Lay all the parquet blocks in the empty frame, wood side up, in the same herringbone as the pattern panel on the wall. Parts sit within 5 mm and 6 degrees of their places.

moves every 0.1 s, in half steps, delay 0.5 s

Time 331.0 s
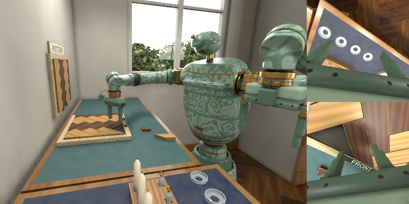C513 R450580475499600501416499554064e469531545 L572544348500600500559500419110e636514371

R621498457500540497500e515516431
R624500456501540498500e518504423
R620502458501540498500e523504420
R612506459500536497500e527506422
R594514466500530497500e530514435
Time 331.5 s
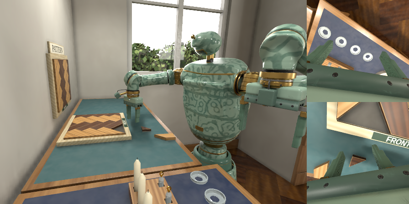C513 R478579465499600501437499577064e470535536 L572544348500600500559500419110e636514371

R572524475498524499500e526514449
R548524484500516500500e517508471
Re507502488
R504500498498502499500
hold
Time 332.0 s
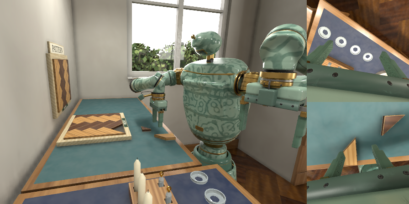C513 R510579453500600500468500595064e476537516 L572544348500600500559500419110e636514371

hold
R499522502502502501500
R499544502502504501500
R500546500
R500534500
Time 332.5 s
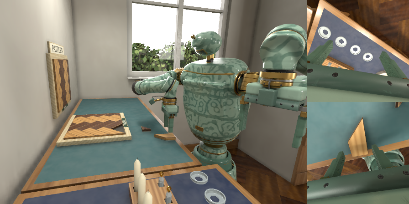C513 R521583449500600500480500598064e480539508 L572544348500600500559500419110e636514371

R500518500500500500500
hold
hold
hold
R502500501500500500460
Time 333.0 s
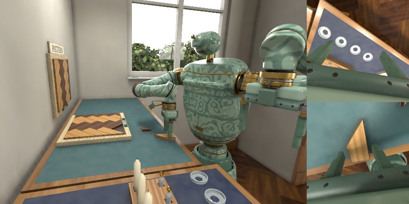C513 R521590449500600501482499598064e481543509 L572544348500600500559500419110e636514371

R502500501500500500460
R502498501500500500460
R499498502500500500490
R499482502500500500490
R502452501500500500490
R493434502500490500500
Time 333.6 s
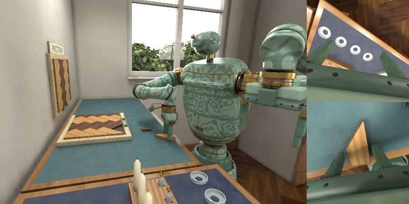C513 R520593449500600501482499598053e481545509 L572544348500600500559500419110e636514371

R481434505500476500500
R461454508500458500500
R446478512500440500500
R435494513498428499500
R429498514497420500500
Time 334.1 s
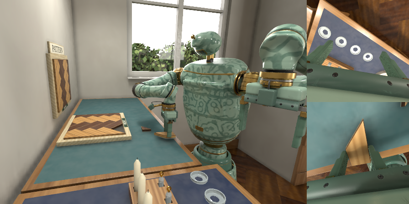C513 R520588449500600501482499598048e480542509 L572544348500600500559500419110e636514371

R426500514497416500500
R425500516499416502500
R423498515500414500500
R423498515500414500500e490480533
R423498515499414502500
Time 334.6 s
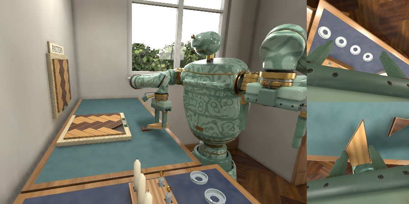C513 R511579451500600501448499585048e475530515 L572544348500600500559500419110e636514371

R425500516499414502500
R425498516499414502500
R425500516500414500500
R426500514500416500500
R432500513499422502500
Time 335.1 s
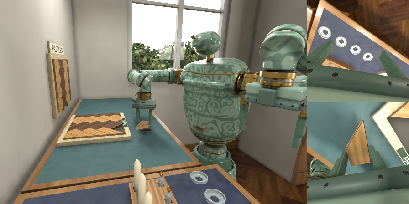C513 R488579455500600501401500516048e471523525 L572544348500600500559500419110e636514371

R442506511499434502500
R456520509499448502500
R471522505499466502500
R488512503500484500500
hold
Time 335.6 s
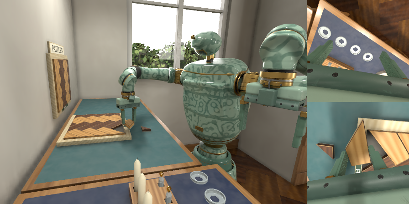C513 R468579459500600502419501441048e470517531 L572544348500600500559500419110e636514371

hold
R502498501
R502502501
R499506502499500502500
R499512502
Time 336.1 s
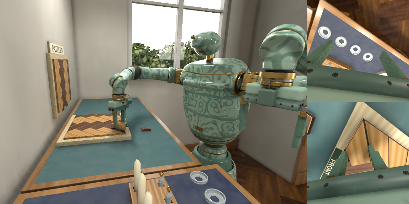C513 R457583461500600501449501414048e470518532 L572544348500600500559500419110e636514371

R499516502
R497514500
R494506498
R493502500
hold
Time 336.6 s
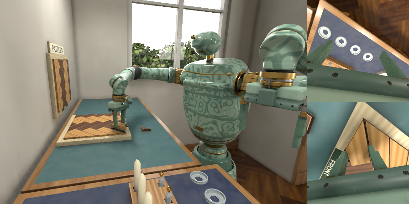C513 R457584461499600501449500414048e470518532 L572544348500600500559500419110e636514371

R500502500
R500506500
R500508500
R502506501
R502504501
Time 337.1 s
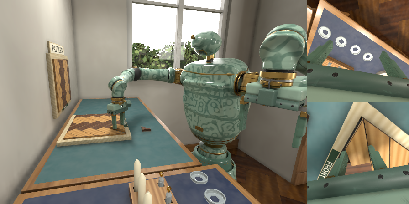C513 R456586461499600501449500414048e470520531 L572544348500600500559500419110e636514371

hold
hold
hold
R500498500500500500510
hold
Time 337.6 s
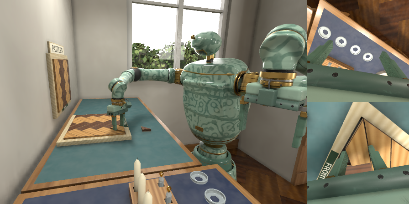C513 R456588461499600501449500414048e470521531 L572544348500600500559500419110e636514371

hold
hold
R502486501
R502466501
R511456506
R532458511500502500500
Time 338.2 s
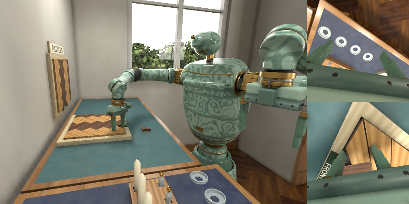C513 R456588461499600501449500414058e470521531 L572544348500600500559500419110e636514371

R558468519500504500500
R587484528501504498500
R603498533501504498500
R609508535498506499500
R597516531
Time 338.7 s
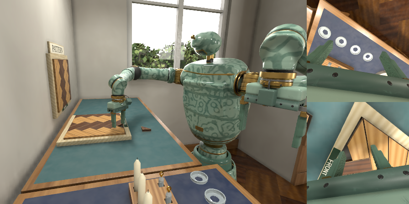C513 R457583461499600501449500414058e470518532 L572544348500600500559500419110e636514371

R573526526500504497500
R545524514
R521512506
R506502502
hold
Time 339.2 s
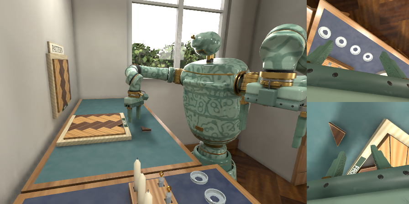C513 R479579468499600500446499416058e469516540 L572544348500600500559500419110e636514371

hold
R500522503502502501490
R500542503502504501500
R502544501502502501500
R500532500
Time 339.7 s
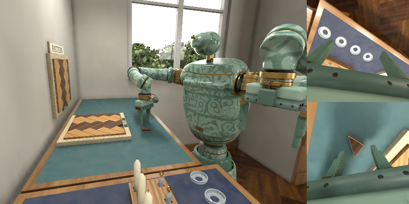C513 R490584472500600500444500417058e469519541 L572544348500600500559500419110e636514371

R500518500
hold
hold
hold
R502498501500500500460
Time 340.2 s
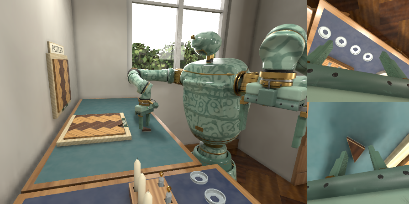C513 R490591472499600501443500418048e469522540 L572544348500600500559500419110e636514371

R502498501500500500460
R502498501500500500460
R500500500500500500490
R499482502500500500490
R500454503500500500490
R492436501500508500500
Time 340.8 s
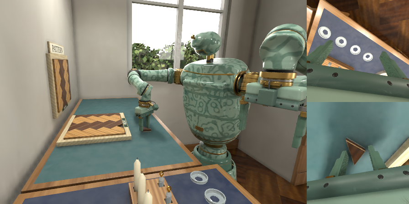C513 R490593472499600501443500418034e469524539 L572544348500600500559500419110e636514371

R472436501500518500500
R443454502500534500500
R416478501500552500500
R400496502500562500500
R395502503500564500500
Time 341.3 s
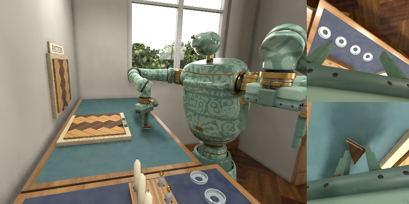C513 R489587472499600501443500418033e469521540 L572544348500600500559500419110e636514371

R408510502500558503500
R430522502500544503500
R458524503500526503500
R482512501
hold
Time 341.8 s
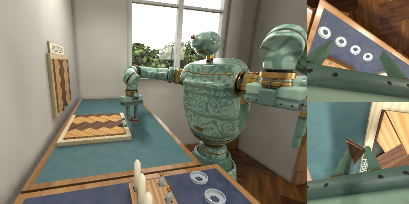C513 R470579472500600501414501449033e469517544 L572544348500600500559500419110e636514371

hold
hold
R503506500
R503512500
R503518500
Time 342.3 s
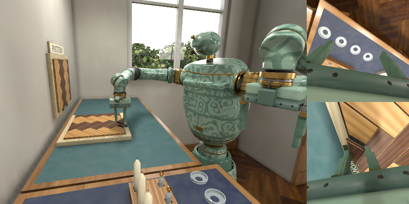C513 R456583473499600501403500474033e469520543 L572544348500600500559500419110e636514371

R500518500
R496510499
R491502498
hold
R497500500
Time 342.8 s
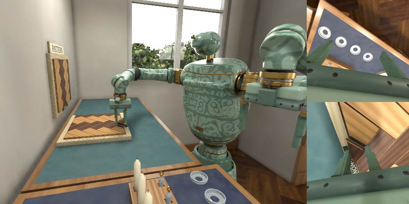C513 R457585473499600501403499474033e469521543 L572544348500600500559500419110e636514371

R499504502
R499508502
R500508503
R500504503
hold
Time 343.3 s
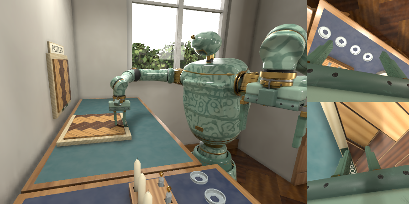C513 R456587472499600501403500474033e469522542 L572544348500600500559500419110e636514371

R500500500
hold
hold
R500500503500502500527
hold
hold
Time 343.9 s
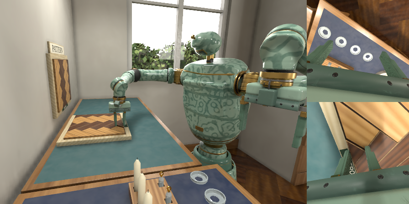C513 R456588472499600501403500474033e469523543 L572544348500600500559500419110e636514371

hold
R501494498
R501476498
R503458502
R512454511
